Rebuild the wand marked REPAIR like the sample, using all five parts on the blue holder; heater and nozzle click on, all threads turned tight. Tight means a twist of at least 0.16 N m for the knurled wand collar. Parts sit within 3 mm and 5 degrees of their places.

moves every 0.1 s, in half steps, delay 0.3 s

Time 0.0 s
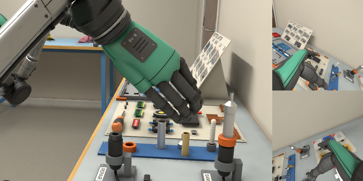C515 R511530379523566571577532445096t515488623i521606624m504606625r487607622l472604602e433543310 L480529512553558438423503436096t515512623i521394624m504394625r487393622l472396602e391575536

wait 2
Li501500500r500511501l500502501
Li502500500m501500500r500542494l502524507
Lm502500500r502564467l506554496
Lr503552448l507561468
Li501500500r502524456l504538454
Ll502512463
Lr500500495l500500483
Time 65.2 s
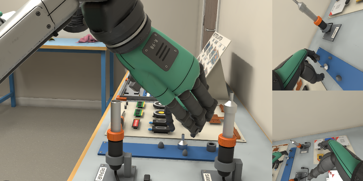C515 R511530369504566575589532467096t515488623i521606624m504606625r487607622l472604602e429543307 L534582466512597523411500546048t516485625i524422625m506422625r490460566l479461560e449509524

L502514499t499495500i500504500m500504500
L501528498i500505500m500505500
L499540498t500495500
L499540498t500495500i500504500m500505500
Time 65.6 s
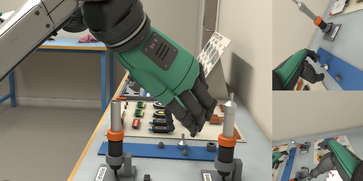C515 R511530369504566575589532467096t515488623i521606624m504606625r487607622l472604602e429543307 L534582466512596523411500546048t516484625i524422625m506422625r490460566l479461560e450510523

L500534500t500495500i500504500m500505500
L500522500499502498500t500496500i500504500m500505500
Lt500495500i500504500m500505500
Lt500495500i500504500m500505500
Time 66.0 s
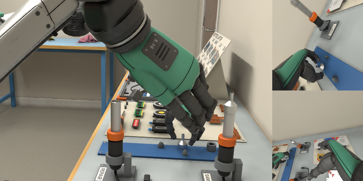C515 R511530369504566575589532467096t515488623i521606624m504606625r487607622l472604602e429543307 L534590466512596524411500546035t515478625i524427625m506428625r490460566l479461560e451513522

Lt500495500i500504500m500505500
Lt500495500i500504500m500505500
Lt500500499i500504501m501500500
Lt500497499i501500500m500501499
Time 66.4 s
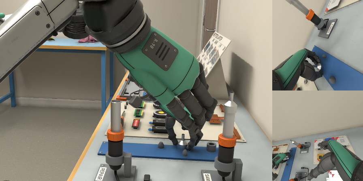C515 R511530369504566575589532467096t515488623i521606624m504606625r487607622l472604602e429543307 L534592466513596523411501546024t515473625i524432625m506434625r490460566l479461560e451514523

Lt500491498i500502499m500504498r500500499l500500499
Lt501486497i499504498m500507498r500500497l500500497
L499496498t501484495i499506498m500508497
L494476495500502500500t501485496i499507498r500500497l501500497
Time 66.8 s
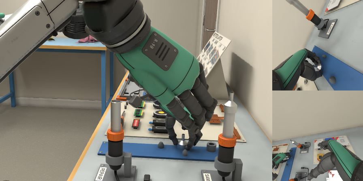C515 R511530369504566575589532467096t515488623i521606624m504606625r487607622l472604602e429543307 L534592466513596523411501546023t515473625i524434626m506435625r490460566l479461560e451514523

L486450490500508500500r500500497l501499497
L470428476500520500500t501488497i499505499e479464515
L453420462499530502500t501490497i499504499m500506498r500500497l500500498e476462518
L445416456499534502500t501489497r500500497l500500498e474466516
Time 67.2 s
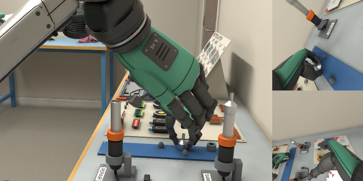C515 R511530369504566575589532467096t515488623i521606624m504606625r487607622l472604602e429543307 L534589465514596523412501548020t515470624i524434625m506435625r490460563l479461556e450512524

L442418455499536502500t501487497i499505499m499507498l500500498e472470519
L442418455499536502500t501486496i499506498m499508497r499499498l500499498
L444414454497536503500t501485496
L442416455497536505500i499507498r500499498l500499499
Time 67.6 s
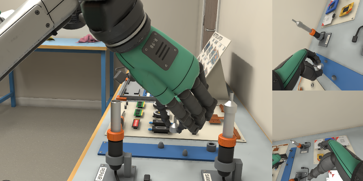C515 R511530369504566575589532467096t515488623i521606624m504606625r487607622l472604602e428543307 L524572457517597520424501565021t515471624i524434625m507435625r491460559l479460553e445505527

L444418452499536504500r500499499l500499499
L438426448499536502500e491476497
L432436443499532502500
L425458439499524502500r500499499
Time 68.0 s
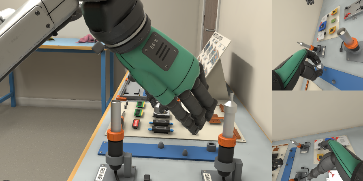C515 R511530369504566575589532467096t515488623i521606624m504606625r487607622l472604602e428543307 L511553446520597513446500584020t515470624i524434625m506436625r490459557l478459552e441501529

L422480436499516502500
L433500445499508502500t501488497i499505499m500507498r500499499
L450510459t501490497i499504499m500506498r499499499
L472508477
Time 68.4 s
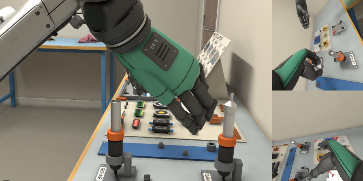C515 R511530369504566575589532467096t515488623i521606624m504606625r487607622l472604602e428543307 L495544433522597508463500593020t515470624i524434625m506436625r490458556l478458551e441497527

Le498490494
hold
hold
L500502500499500496500
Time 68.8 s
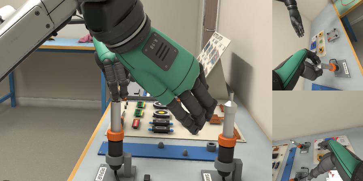C515 R511530369504566575589532467096t515488623i521606624m504606625r487607622l472604602e428543307 L489545427521597508464500593021t516471624i523434625m506436625r490457556l478458551e441494525

L498502501498500492500
L498504501
L498508501
L499510498501502498500
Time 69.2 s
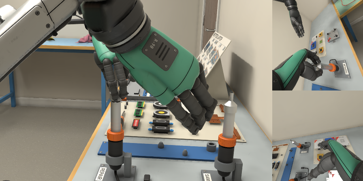C515 R511530369504566575589532467096t515488623i521606624m504606625r487607622l472604602e428543307 L489545427523597507464501593021t516471624i523434625m506436625r489457556l478458551e441494525

L499510498
L500508500500500500500
Lt500488497i500506499m500507498
Lt500486496m500508497
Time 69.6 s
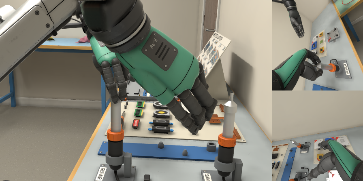C515 R511530369504566575589532467096t515488623i521606624m504606625r487607622l472604602e428543307 L489547427526596507464503593021t516471624i523434625m506436625r489457556l478458551e441494525

Li499507498
Lt501489498i499505499m500506498
Lt500496499i500501499m500502499
Lt500501500i500499500m500499500
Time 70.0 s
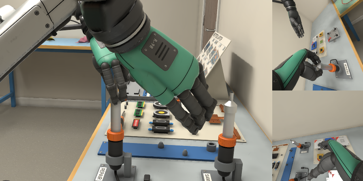C515 R511530369504566575589532467096t515488623i521606624m504606625r487607622l472604602e428543307 L489547427525596507464503593020t515471624i524435625m506436625r489457556l478458551e441495525

Lt500501500i500498500m500498500
Lt500502500i500498500m500498500
Lt500502500i500497500m500498500
Lt500503500i500497500m500497500
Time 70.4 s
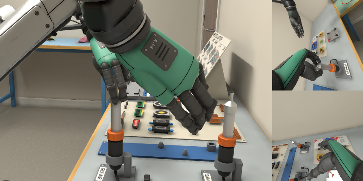C515 R511530369504566575589532467096t515488623i521606624m504606625r487607622l472604602e428543307 L489547427525596507464503593023t515472624i524433625m506435625r489457556l478458551e441495525

hold
Lt500502500i500500501m500497500r500501504l500501502
Lr500501503l501502505
L500496500t500501500r500502507l500501504
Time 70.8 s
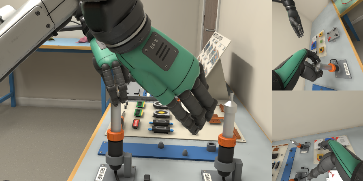C515 R511530369504566575589532467096t515488623i521606624m504606625r487607622l472604602e428543307 L489548427525597507464503593029t515475624i524430625m506431625r489457556l478458551e441495525

L500482500501500502500r500501504
L500468500499500504500i500500499l501502503
L502472499497500511500r500500502l501502503
L502484501495500518500l501501503
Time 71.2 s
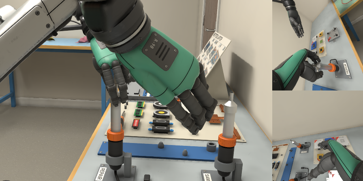C515 R511530369504566575589532467096t515488623i521606624m504606625r487607622l472604602e428543307 L489546427524597507464502593031t515476624i524430626m506429625r490459562l478460555e441495525

L502492501494500521500i500499500r500500502
L505492503492500521500r500500502
L502494501494500521500l500499501
L502494501495500518500
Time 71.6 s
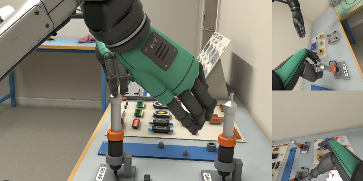C515 R511530369504566575589532467096t515488623i521606624m504606625r487607622l472604602e428543307 L489542427512599503464502593031t515476624i524430625m506429625r490460564l479461559e442496525

L500496500497500511500r500500501
hold
hold
L500500500501498502500t500497500i500502500m500503500
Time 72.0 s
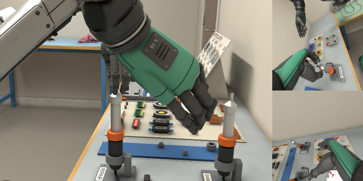C515 R511530369504566575589532467096t515488623i521606624m504606625r487607622l472604602e428543307 L489541427501600500464501593032t515476624i524430625m506429625r490460566l478461560e444499525

L500502500t500492500i500508500m500508500e498496501
L500502500498498501500t500489500i500511500m500512500e494492502
L498502501t501496499i500501500m500502499e496496501
L498502501500500500500t502486496i499506498m500506497r500500498l501500498
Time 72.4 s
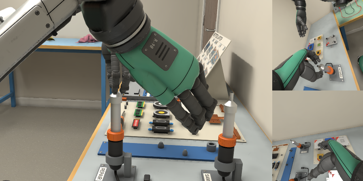C515 R511530369504566575589532467096t515488623i521606624m504606625r487607622l472604602e428543307 L489541427500600500463500593026t515473624i524432625m506432625r490460566l478461560e444498525

Lt500498500i500504500m500503500r501500500l501500500
L500502500t501492498i499506499m500505499r500500499l500500499
L500504500t501485494i499509497m500508497r500500497l500500498
L500510500t499504501i500499501m500499501r500500501l500500501
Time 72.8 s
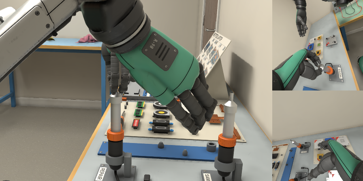C515 R511530369504566575589532467096t515488623i521606624m504606625r487607622l472604602e428543307 L489542427500600499463501593006t516461622i523440624m506440624r490460565l479461559e443498525

L498516501t499501501i500500501m500501500r500500501l501500500
L498522501t499501501r500499500
L498526501r500500498l500500498
L499528502
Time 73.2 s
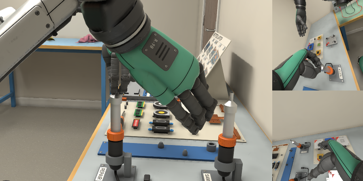C515 R511530369504566575589532467096t515488623i521606624m504606625r487607622l472604602e428543307 L489543427501600499463501593005t515462623i523442625m506442624r490460565l479461559e444498525

L497532503r500500498
L497538503
L497538503
L497538503
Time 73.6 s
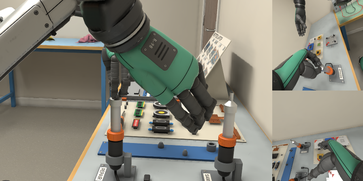C515 R510530369504566575589532467096t515488623i521606624m504606625r487607622l472604602e428543307 L489546427502600498463502593004t515462623i523443625m506443623r490459563l479461557e444500525

hold
hold
hold
L497524503
L499512502
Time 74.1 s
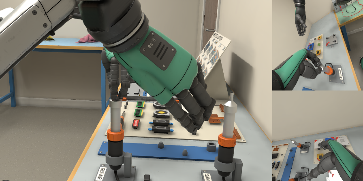C515 R510530369504566575589532467096t515488623i521606624m504606625r487607622l472604602e428543307 L489546427502600498463503593005t515463623i523443625m506443622r490459562l479461557e444500526

L499502502
L499494502
L499492502
hold
Lt501496498i500502499m500503499l500499499
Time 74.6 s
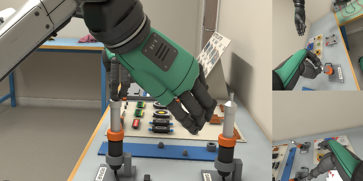C515 R511530369504566575589532467096t515488623i521606624m504606625r487607622l472604602e429543307 L489545427500600499463501593005t515462623i523443625m506442623r490459562l479461557e444500525

Lt501495498i500503499m500503499r500499498l500499498
L500496500i500502499m500502500r500500498l501500498
L500480500t500503501i500497501m500496501r500500499l501500500e495486497
L498460501t500514502i501487501m500486502r500500502l500500502
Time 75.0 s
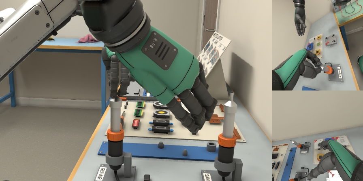C515 R511530369504566575589532467096t515488623i521606624m504606625r487607622l472604602e429543307 L489544427500600499463501593001t516460622i523444625m506444624r490459561l478460556e444500525

L489440504501500496500t499522502i501481501m500480501r500500502l500500502
L474434512503500491500t499520501i500483500r500500502
L449448526507500483500r500500502l500500502
L428466539510500478500t500505500m500497500e441480541
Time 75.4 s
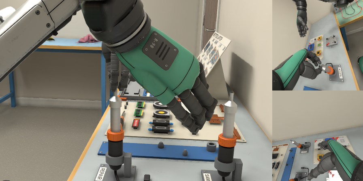C515 R511530369504566575589532467096t515488623i521606624m504606625r487607622l472604602e428543307 L488537427501600499463501593024t515471624i524433626m506432625r490459562l478460557e442497525

L419478544511500474500r500500502e432484546
L419482542511500474500
L431486536510500478500l500501501
L449490526508500485500r500501501
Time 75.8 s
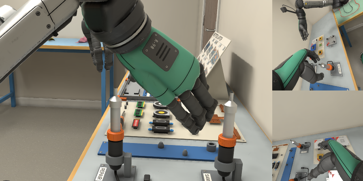C515 R511530369504566575589532467096t515488623i521606624m504606625r487607622l472604602e429543307 L475529435517598506463501593045t515483625i524423625m506423625r490459564l478460558e431493533

L475496514506500492500l501501501
hold
hold
L500500500
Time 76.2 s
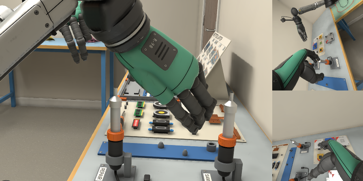C515 R511530369504566575589532467096t515488623i521606624m504606625r487607622l472604602e428543307 L465526440529595511463501593045t515484625i524423625m506423625r490460566l478461560e423493538

L498500501
hold
hold
hold
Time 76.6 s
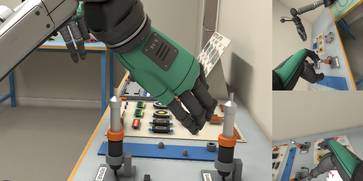C515 R511530369504566575589532467096t515488623i521606624m504606625r487607622l472604602e428543307 L465526440529595511463500593045t515484625i524423625m506423625r490460566l479461560e423493538

hold
hold
hold
hold
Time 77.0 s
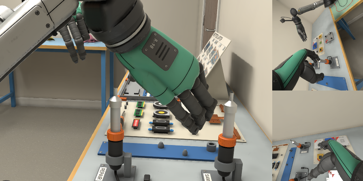C515 R511530369504566575589532467096t515488623i521606624m504606625r487607622l472604602e428543307 L464526440529595511463500593045t515484625i524423625m506423625r490460566l479461560e423493538

hold
hold
hold
hold
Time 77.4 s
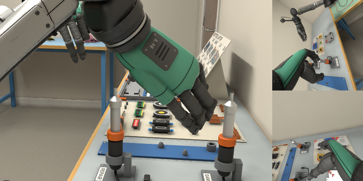C515 R511530369504566575589532467096t515488623i521606624m504606625r487607622l472604602e428543307 L464526440529595511463500593045t515484625i524423625m506423625r490460566l479461560e423493538

done
